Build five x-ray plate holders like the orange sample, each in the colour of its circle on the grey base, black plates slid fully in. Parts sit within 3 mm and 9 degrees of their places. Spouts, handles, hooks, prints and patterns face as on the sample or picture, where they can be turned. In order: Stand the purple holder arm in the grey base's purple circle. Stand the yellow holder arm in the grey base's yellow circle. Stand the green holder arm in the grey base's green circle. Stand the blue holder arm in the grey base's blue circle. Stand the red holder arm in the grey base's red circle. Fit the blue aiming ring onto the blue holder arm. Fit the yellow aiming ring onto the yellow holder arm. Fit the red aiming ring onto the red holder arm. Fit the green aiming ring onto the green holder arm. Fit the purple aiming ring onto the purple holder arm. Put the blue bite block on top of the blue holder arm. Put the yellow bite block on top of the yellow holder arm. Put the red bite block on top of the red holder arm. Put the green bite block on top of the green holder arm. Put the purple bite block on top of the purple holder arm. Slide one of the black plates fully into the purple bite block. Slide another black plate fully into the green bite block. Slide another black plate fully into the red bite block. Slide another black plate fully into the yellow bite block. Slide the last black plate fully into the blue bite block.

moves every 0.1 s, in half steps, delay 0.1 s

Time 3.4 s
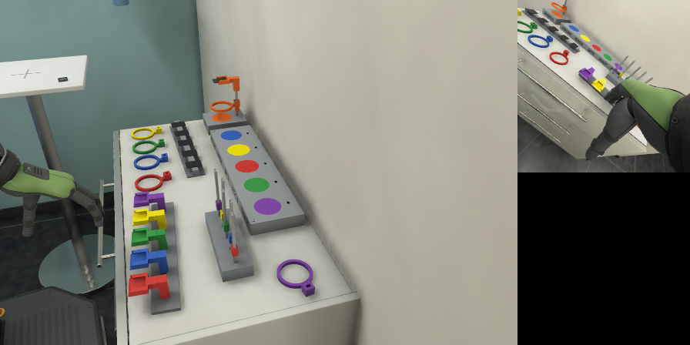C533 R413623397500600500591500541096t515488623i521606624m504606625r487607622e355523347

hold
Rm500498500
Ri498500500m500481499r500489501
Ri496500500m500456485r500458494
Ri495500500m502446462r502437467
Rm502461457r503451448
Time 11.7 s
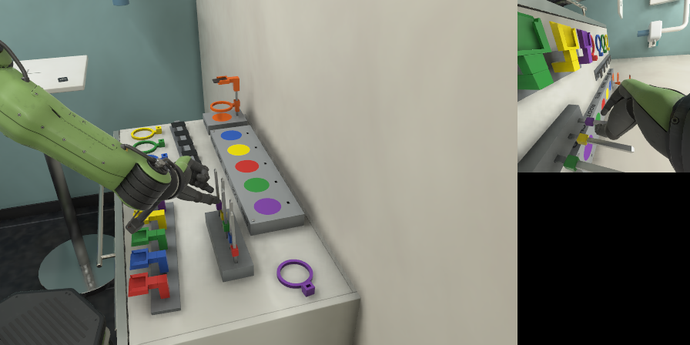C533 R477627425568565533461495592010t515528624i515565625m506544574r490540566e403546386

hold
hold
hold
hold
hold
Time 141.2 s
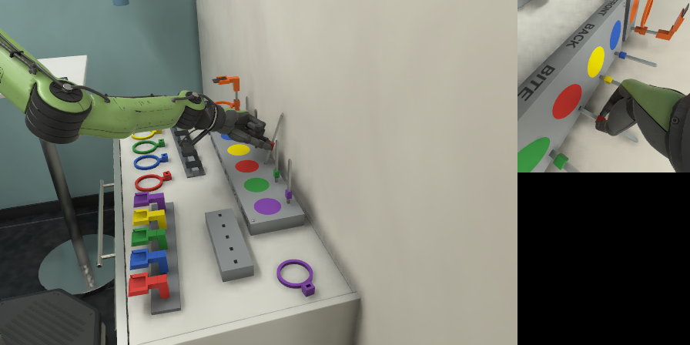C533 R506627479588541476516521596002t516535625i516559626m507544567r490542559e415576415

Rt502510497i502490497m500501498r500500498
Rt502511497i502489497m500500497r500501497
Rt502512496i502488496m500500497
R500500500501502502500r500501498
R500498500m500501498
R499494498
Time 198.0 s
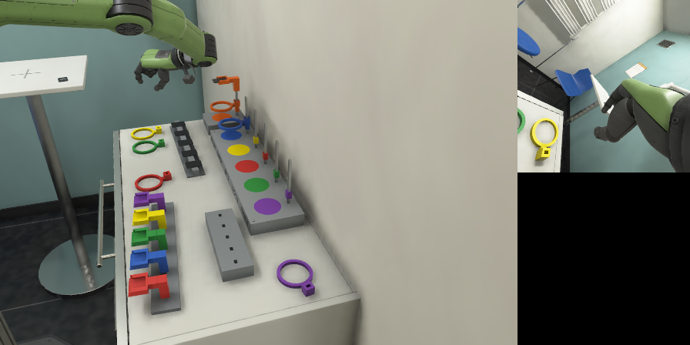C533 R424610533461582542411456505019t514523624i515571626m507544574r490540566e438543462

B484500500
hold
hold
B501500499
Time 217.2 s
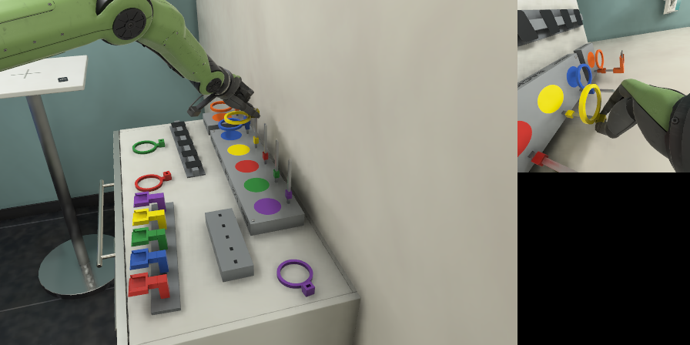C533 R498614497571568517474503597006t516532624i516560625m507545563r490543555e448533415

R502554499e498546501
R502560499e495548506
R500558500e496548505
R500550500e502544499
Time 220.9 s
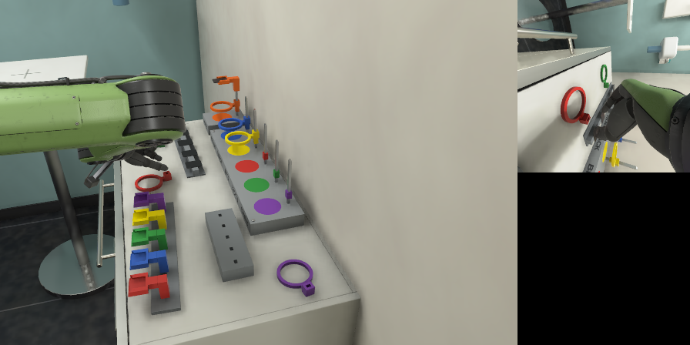C533 R441635469569564534455501589019t515523624i516572626m506543574r490540566e463563387

hold
hold
hold
hold
R500510500e503520493
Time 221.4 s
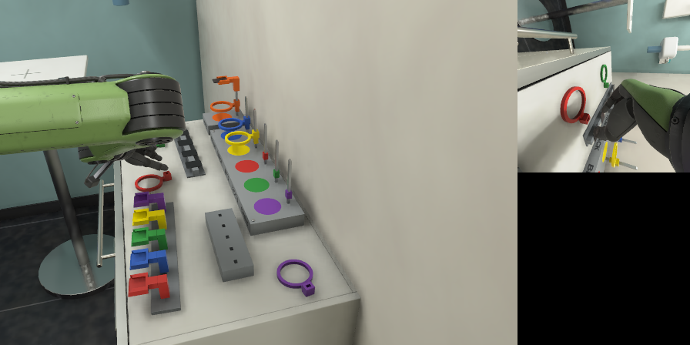C533 R441635469569564534455501589019t515523624i516572626m506543574r490540566e463563387

R500522500e503532493
R500526500e502530499
R498518501e500518503
hold
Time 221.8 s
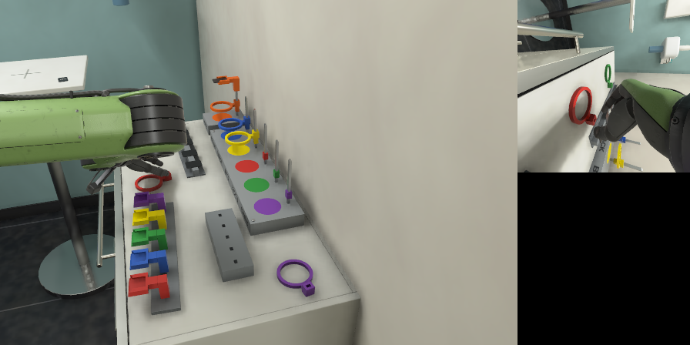C533 R441639469569564534455501589019t515523624i516572626m506543574r490540566e463568386

hold
hold
hold
hold
R500500500
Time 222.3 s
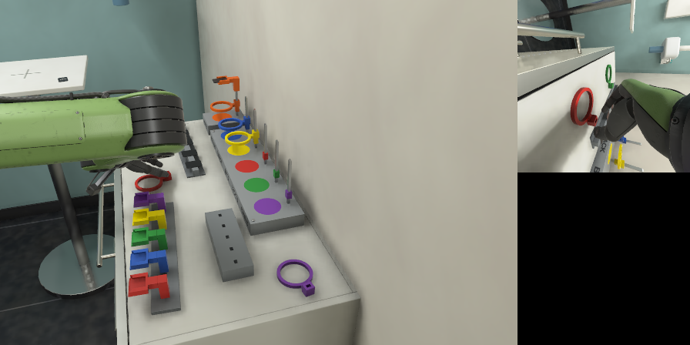C533 R441640469569564534455501589019t515523624i516572626m506543574r490540566e463569387

hold
hold
R503504500
R504510502500498503500
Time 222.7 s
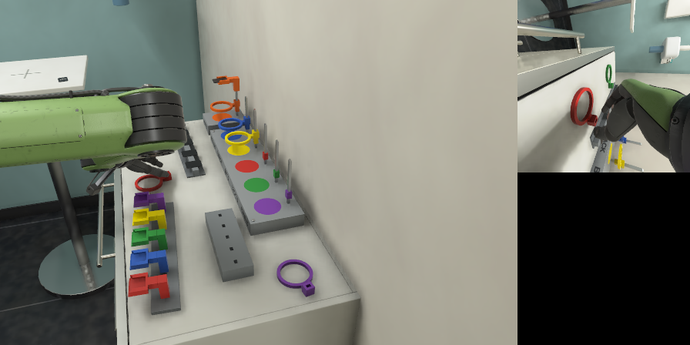C533 R441640470569564534455501589019t515523624i516572626m506543574r490540566e463568387

R505516504
R508520504498496504500t500504500i500495500e502528482
R508516504499496506500t500505500e502522486
R504510502i499494500e501516487
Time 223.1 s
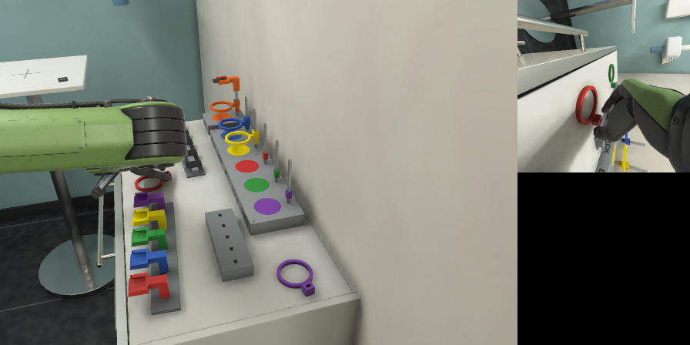C533 R442643470567566535454500589018t515524624i516571626m506543574r490540566e463572384

R500506500t500504500i500494500e501510494
R500502500t499504500i500494500e500502500
Rt499504500i500493500e500498500
R500500500t500504500i501494500
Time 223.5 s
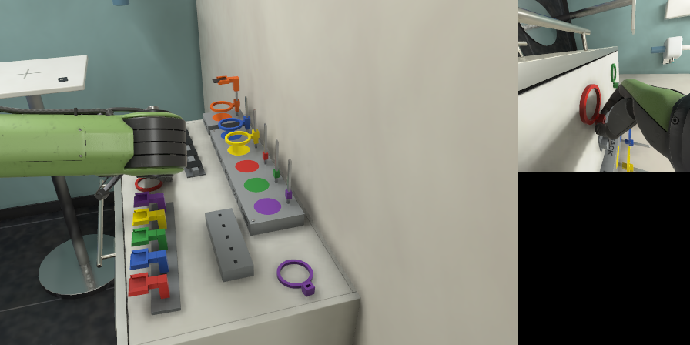C533 R442645471566567535453500588008t515530624i516563626m506544574r490540566e464575383

Rt500501500i500497499
Rt501506498i501494497m500500499r500500499
Rt501510497i501490496m500500497r500500497
Rt502512496i502489496
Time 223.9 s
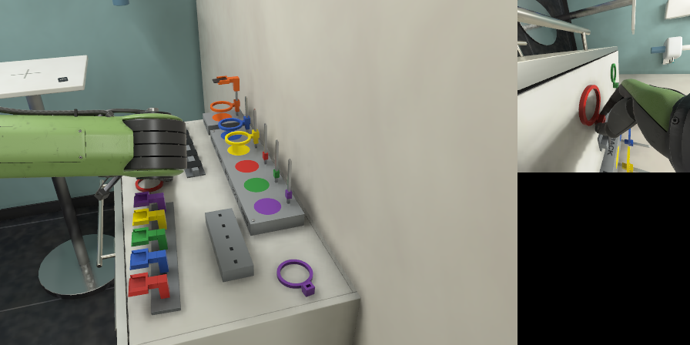C533 R443645471566567535453500588006t515530625i516560626m506544574r490540566e464575382

Rt501512497m500500497r500500497
Rm500500497r500500497
Rm500500497r500500497
R500494500m500500497r500500497e500488503
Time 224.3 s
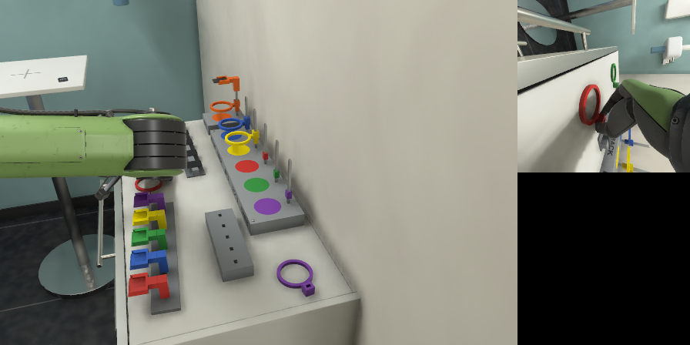C533 R443645471566567535453500588005t515531624i516560625m506544570r490540562e464575382

R500484500e500478503
R499472498m500500497r500501497e500468500
R499460498e500452507
R499450498m500500497e499434516
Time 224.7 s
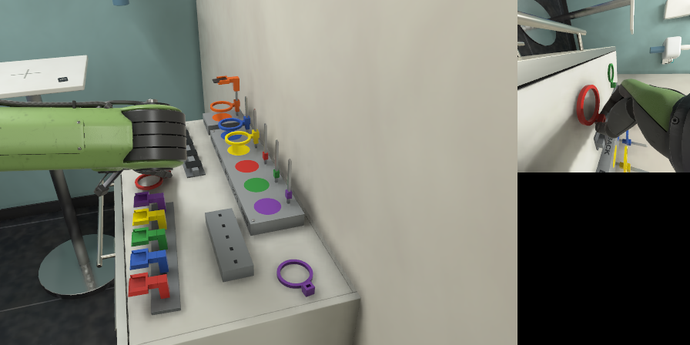C533 R443641471566567535453500588005t515531624i516560625m506544567r490541558e464571383

R500446500m500500497r500501499e498430518
R502452499e499446506
R500454497e500454500
R500452497m500501499r500501499e500452503
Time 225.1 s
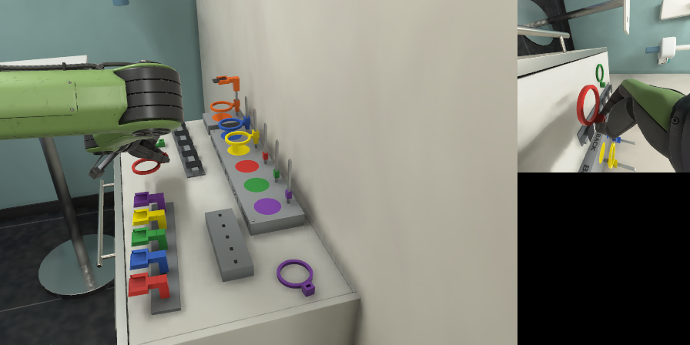C533 R442631471566567534453500588005t515531624i516560625m506544564r490542557e463557385

R502452499e500452503
R502456499e500458500
R500454497e500456500
R500454497e500456500
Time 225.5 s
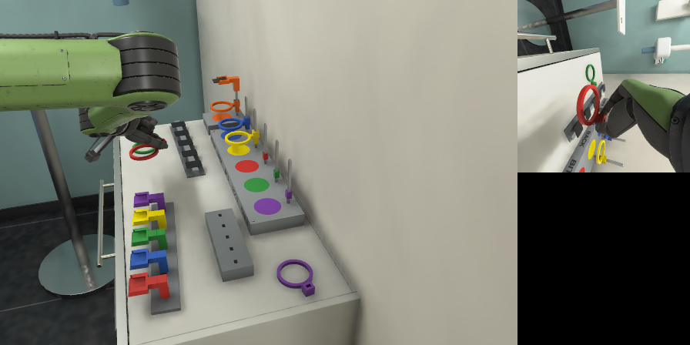C533 R442619471566567534453500589006t515531624i516560625m506545563r490543556e463545386

R502454499e500456500
R502454499e500458500
R500454497e500456500
R500454497e500454500
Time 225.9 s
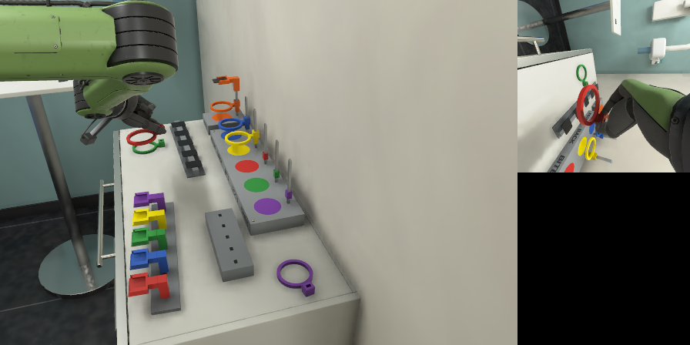C533 R443611471566567534453500589006t515531624i516560625m506545563r490543556e463538385

R500454497e500458500
R500462500e502474489
R500472500e502494479
R502484499e501498487
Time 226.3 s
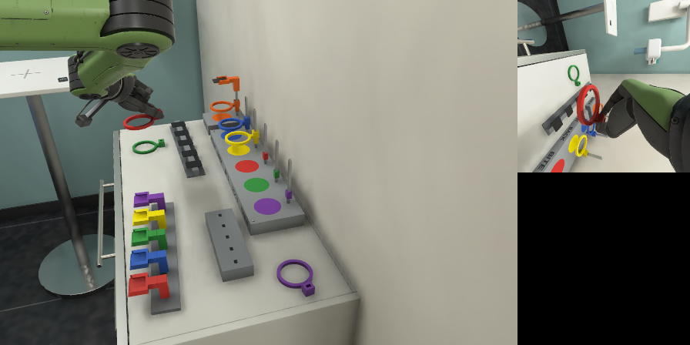C533 R442601471566567535453500588006t515531624i516560625m506545563r490543556e463529384

Re500498497
hold
hold
hold
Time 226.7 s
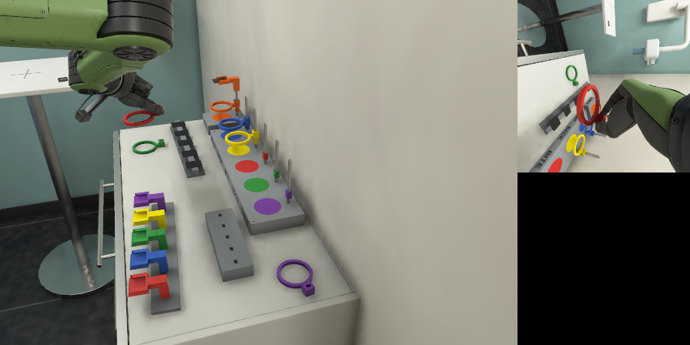C533 R443599470566567535453500588006t515531624i516560625m506545563r490543556e464529383

hold
B500500504
B500500515
Rt502512496i501490497 B500500527
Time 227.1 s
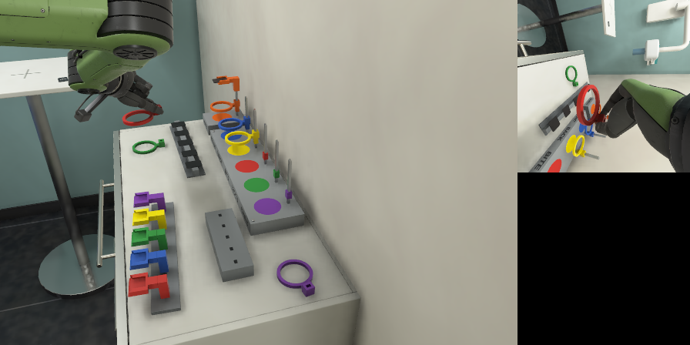C533 R442599471565567535452500588006t515531624i516560625m506545563r490543556e463529383

R497500502 B500500529
B500500517
hold
R502498496
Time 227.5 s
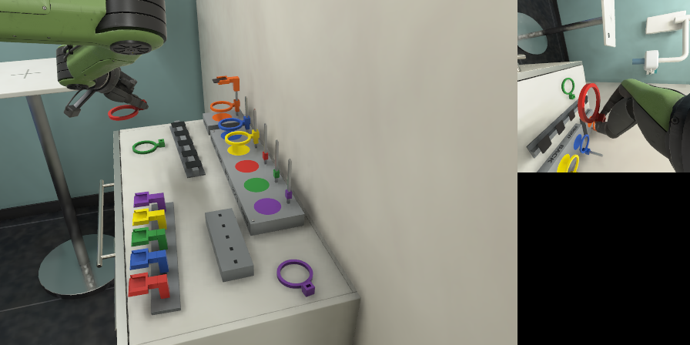C533 R432599478563567540447500585005t516532624i515560626m506545563r490543556e460530391

hold
hold
Rt501510497i502488496
hold
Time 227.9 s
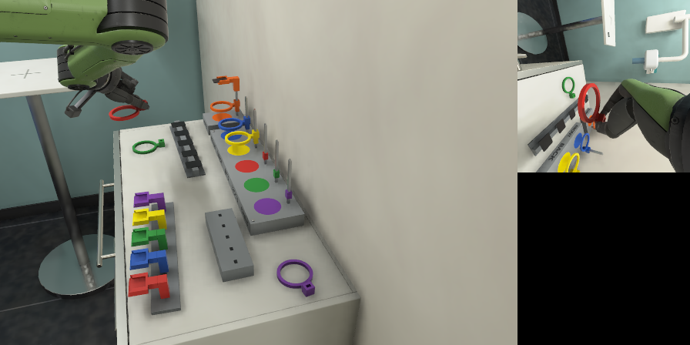C533 R433599477563567540447500585005t516532624i515560626m506545563r490543556e460530391

hold
R509500499497496492500
R519502499493492483500
R527504501489490474500
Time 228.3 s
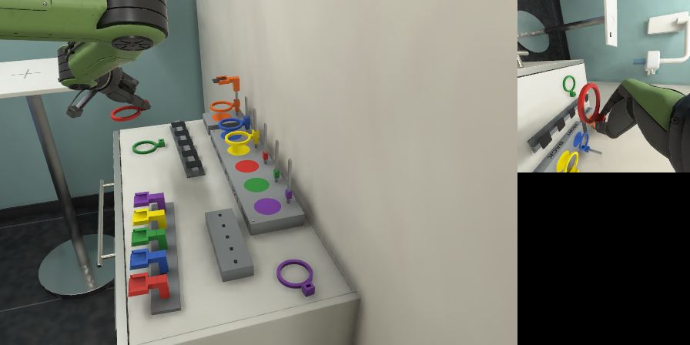C533 R434599477565565540445503584005t516532624i516560625m506545563r490543556e460529391

R534506500488490469500
R539508500487490468500
R546508500486490466500
R554510501485494464500
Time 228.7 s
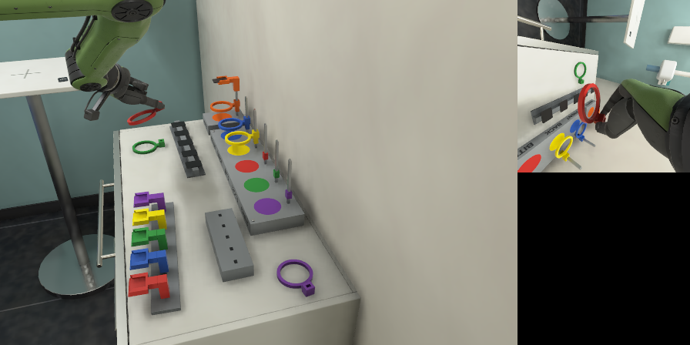C533 R443600477575552540442524578005t516532624i516560625m506545563r490543556e458521397

R566512503488498465500
R581512504490504468500
R597514503495510475500
R606512502499514484500
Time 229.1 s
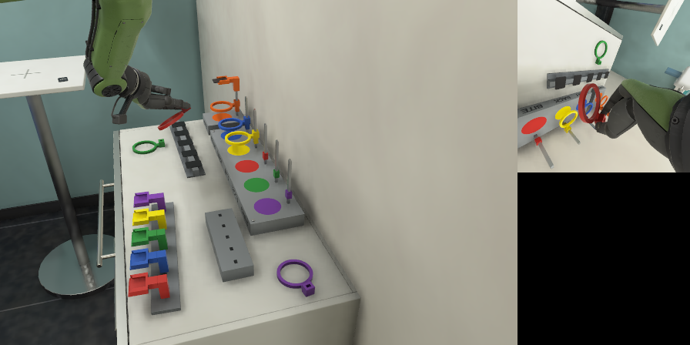C533 R459602478586535536451544575005t516532624i516560625m506545563r490543556e455514405

R608508501504518495500
R608506501509522506500
R602504502513524515500
R590500503516522523500
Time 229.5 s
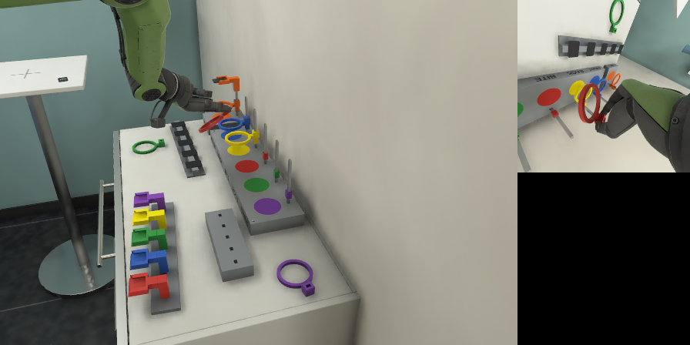C533 R486604478591535523464540584005t516532624i516560625m506545563r490543556e456517403

R577498502518520526500
R563498500518520526500t500510497
R552498498518518526500
R538504495518516529500
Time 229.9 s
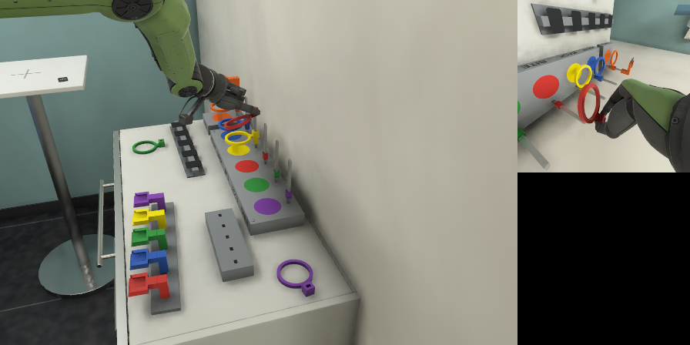C533 R499604478586548516470523593005t516532624i516560625m506545563r490543556e458521399

R527510493518514529500
R517510496515510526500
R506510498511506519500
R500504500505502511500
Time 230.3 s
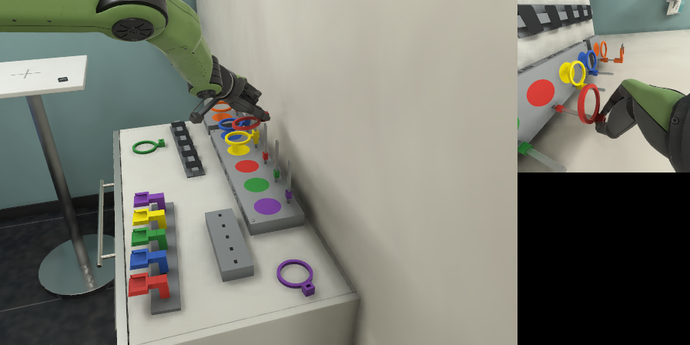C533 R504607477576563515476506597005t515532624i516560625m506545563r490543556e460526393

hold
R498500501
hold
hold
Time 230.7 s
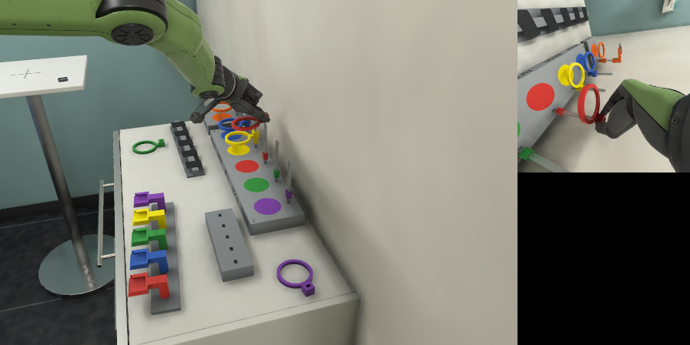C533 R504607477574565515476504597005t515532624i516560625m506545563r490543556e460527392

R500498500
hold
hold
R499502498
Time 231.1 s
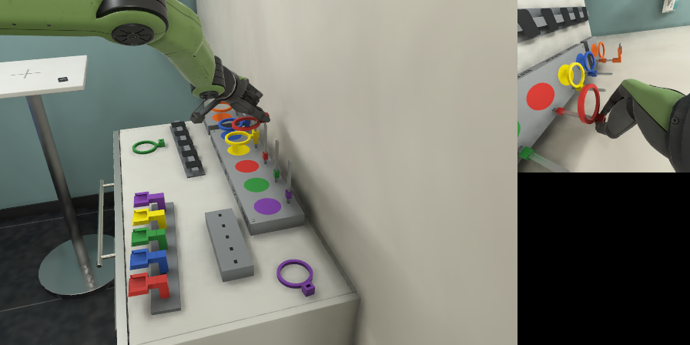C533 R504607477574565515476504597005t515532624i516560625m506545563r490543556e460527392

R499502498501500502500
R500504497502498503500
R502506499502498503500
R502508499503500505500
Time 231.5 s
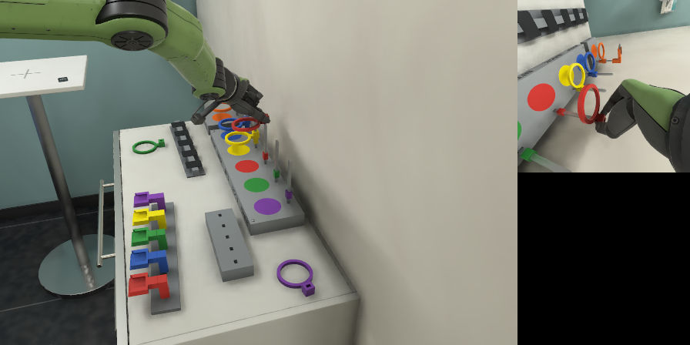C533 R504608477573566517475503597005t515532624i516560625m506545563r490543556e460528390

R503508500506500505500
R506506501505500504500
R504508499505498504500
R504510499
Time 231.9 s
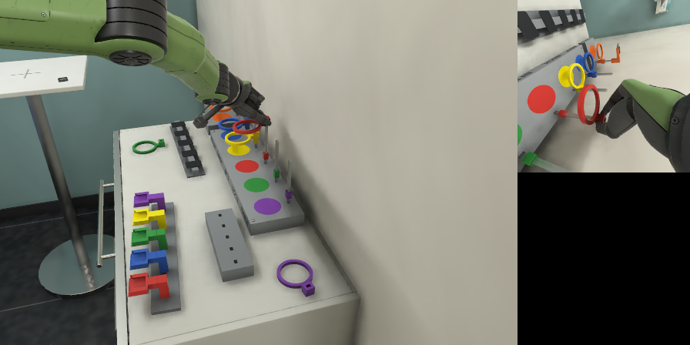C533 R505610477571568519475499597005t514532624i516560625m506545563r490543556e460533388

R502510499503498500500
R499512498500496500500
R499512498500494500500
R499510498499496498500
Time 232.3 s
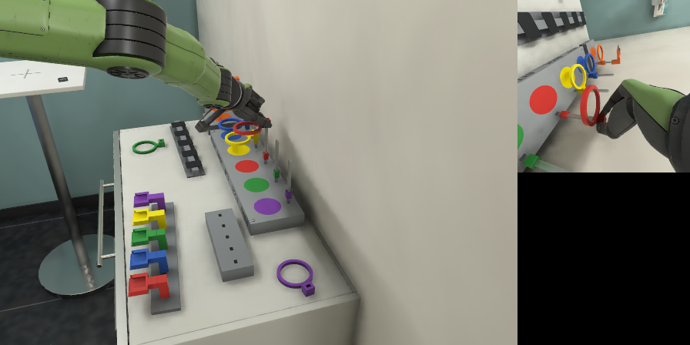C533 R505611477570568522473497596005t513532624i516560625m506545563r490543556e460537386

R499508498499496498500
hold
hold
Rt504511497
hold
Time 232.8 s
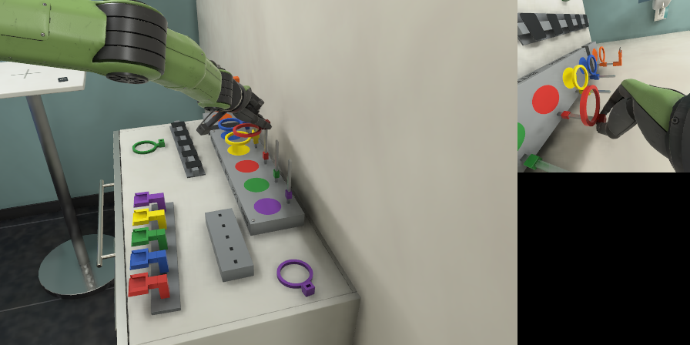C533 R504612477570568523471498596005t513532624i516560625m506545563r490543556e460538385

hold
R500506497
R499520498e500516500
R499536498e500534500
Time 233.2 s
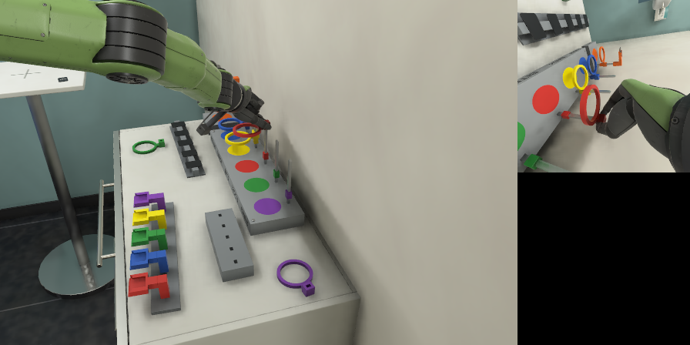C533 R504613477570567523470498596005t514532624i516560625m506545563r490543556e460540385

R502552499e499552496
R503558500e497562492
R503556500e498554497
R502548499e500544500
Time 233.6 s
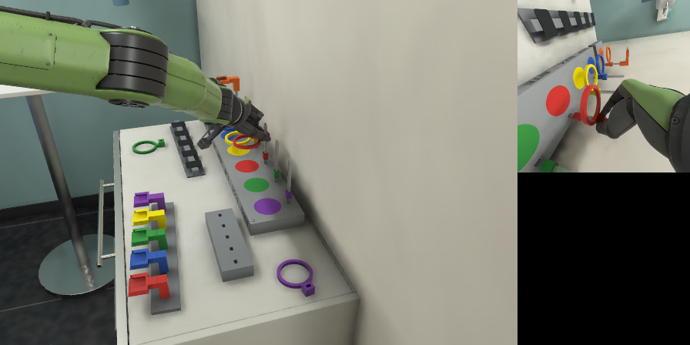C533 R504621477570567523470498595005t514532624i516560625m506545563r490543556e460549385

R500540500e503528505
R500524500e505512507
hold
hold
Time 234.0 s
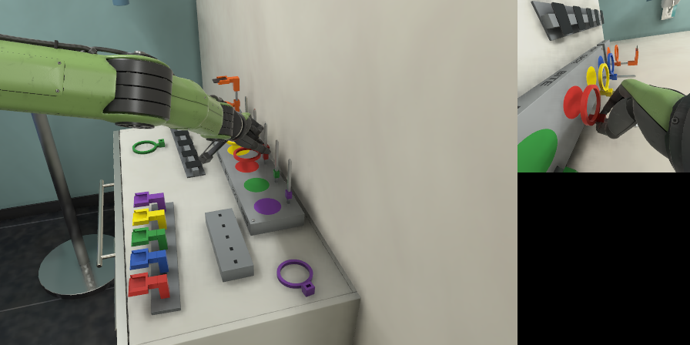C533 R504629477570568523471498596005t514532624i516560625m506545563r490543556e460555385

hold
hold
Rt502508498i501492498
Rt501502500i500498500
R500504497499500498500t500499500i500501500
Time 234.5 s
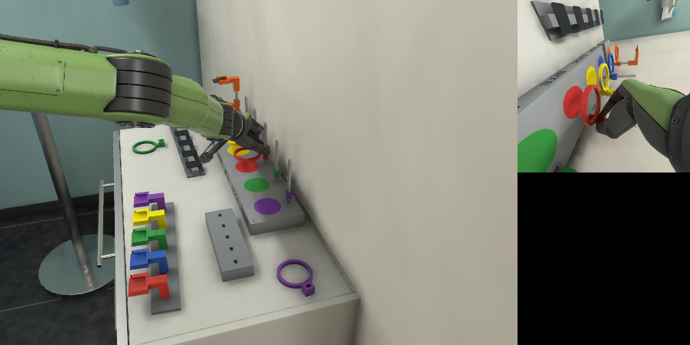C533 R504629477570568523471498596006t514532624i515560626m506545563r490543556e460555385

R499502498t500498500i500502500
R496498498497502495500t500497500i500503500
R492490499493504490500t501496500i500505500m500500501r500500501
R483484497490504485500t501493500i500508499m500500502r500498505
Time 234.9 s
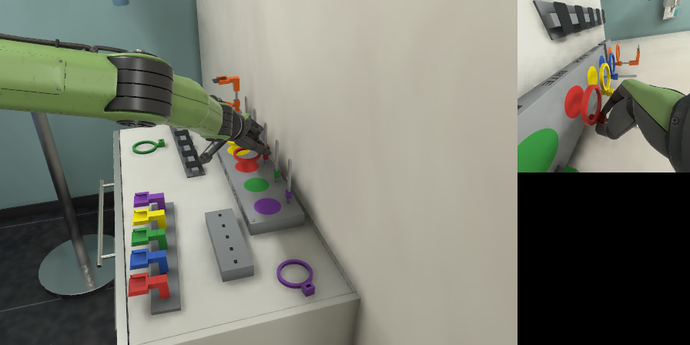C533 R504629477571567522471500596009t514529624i515563626m506545563r490543556e460554386

R478482496490506482500t501495500m500499507r500499505
R479482498495510489500m500500506r500499505
R483486500502512496500m500500506r500499505
R486490500504512499500m500499505r500499505
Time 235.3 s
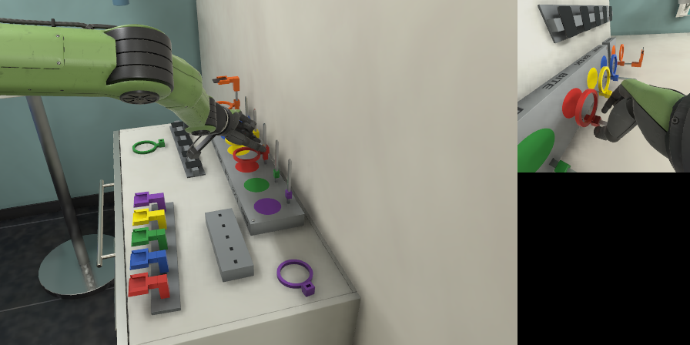C533 R501625476579560514476508597019t515523624i515570625m506544569r490541561e460546390

R487494499506510501500m500500502
R492496499503506500500m500500502
Rm500500502
hold
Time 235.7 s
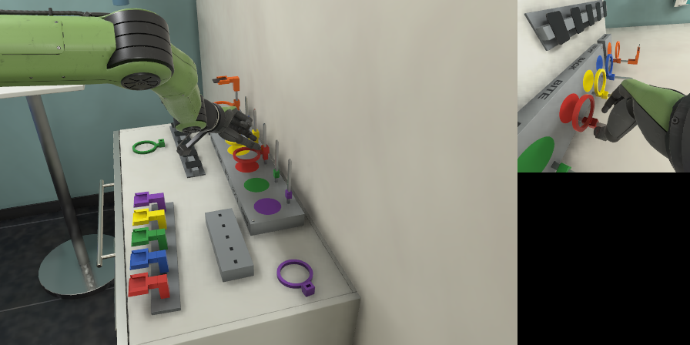C533 R498624476580560511483505598019t515523624i516571625m506544572r490540566e460543393

hold
R500500500
B500500501
B500500508
B500500523
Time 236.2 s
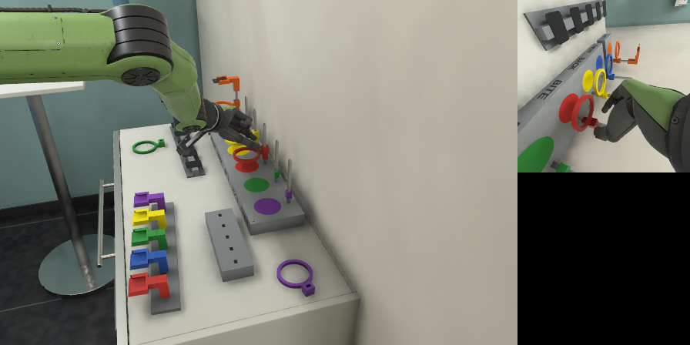C533 R498624476580560511483505598019t515523624i516571625m506544574r490540566e460542394

R497500502 B500500540
B500500554
R495498503 B500500563
B500500568
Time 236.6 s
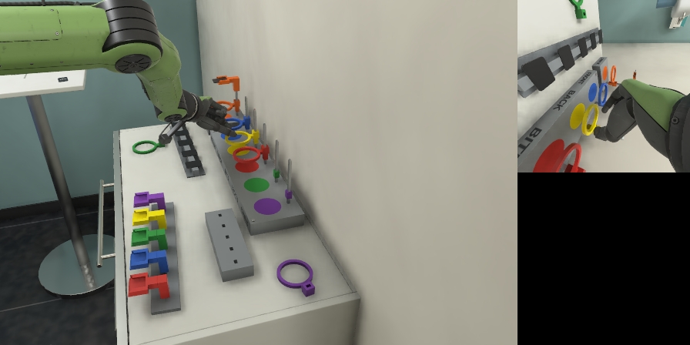C533 R474624499577560523468505595019t515523624i516571625m506544574r490540566e449541412

R497498500 B500500568
B500500565
B500500558
B500500548
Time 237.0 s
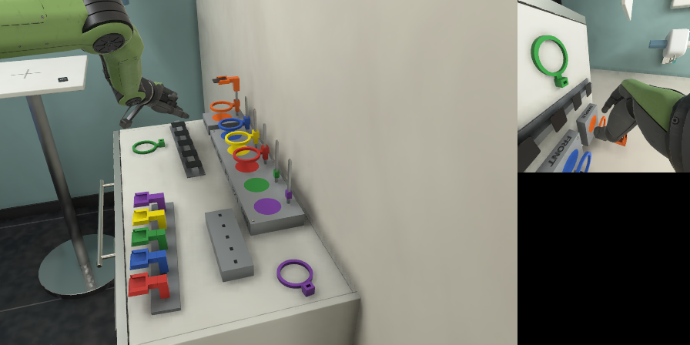C533 R443624519572559536452505588019t515523624i516571625m506544574r490540566e436541427

R502500499 B500500533
R503500498 B500500517
hold
R506500498
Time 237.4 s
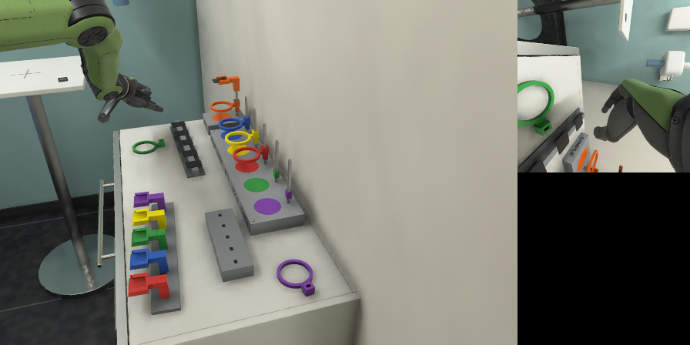C533 R427624527569559542445505583019t515523624i516571625m506544574r490540566e425541437

hold
hold
R497498500
hold
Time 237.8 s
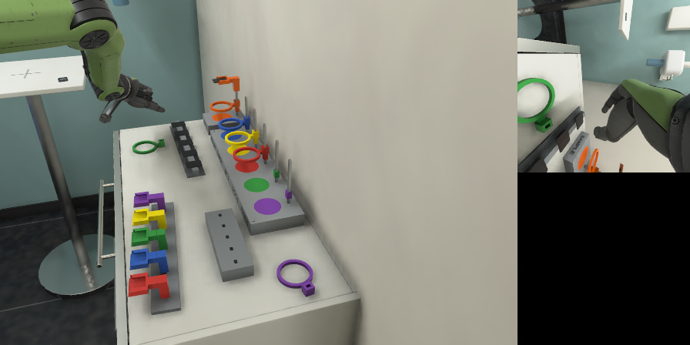C533 R428624527569559542445505583019t515523624i516571625m506544574r490540566e426542436

hold
R500502497500502500500
R501510484504508502500
R501520473505514504500
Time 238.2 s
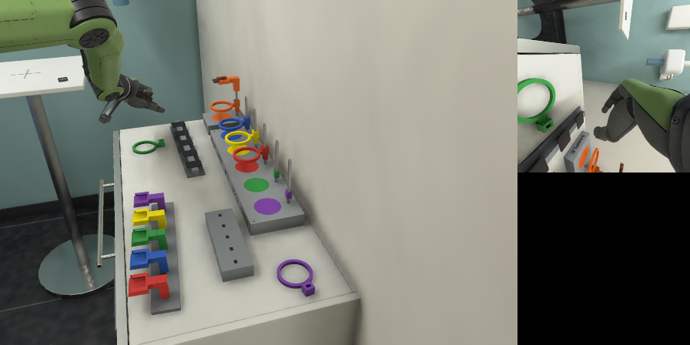C533 R429624526569559541446505584019t515523624i516571625m506544574r490540566e426541436

R501532460506524505500
R501540453505530504500
R496546456501528504500
R496542466497520507500
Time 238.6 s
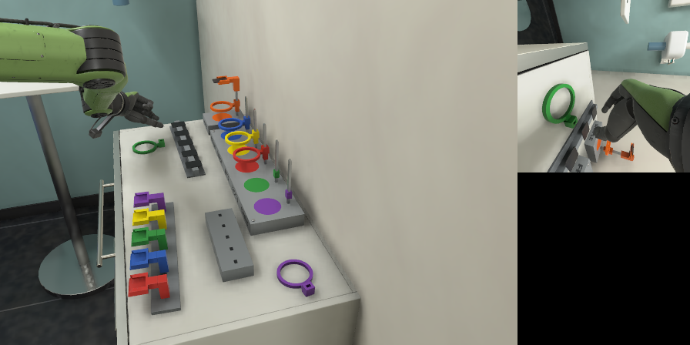C533 R429632517574561530462500593019t515523624i516571625m506544574r490540566e431557427

R499534481499514508500
R503524493500508507500
R502512499501504504500
hold
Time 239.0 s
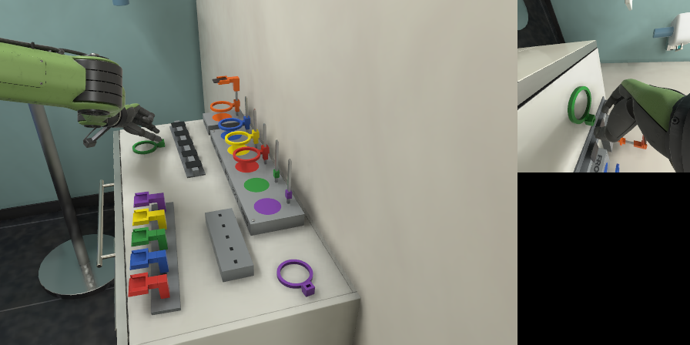C533 R429639513573565523471499596019t515523624i516571625m506544574r490540566e430568423

hold
hold
hold
R502506499500500503500
R503512500
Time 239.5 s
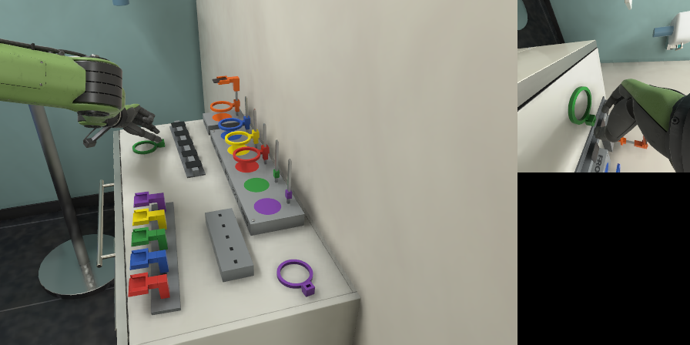C533 R429639513572565523471499596019t515523624i516571625m506544574r490540566e430568422

R506518501497500502500
R507522503t500503500i500498500
R506520501497500502500t500504500
R503514500i500497500
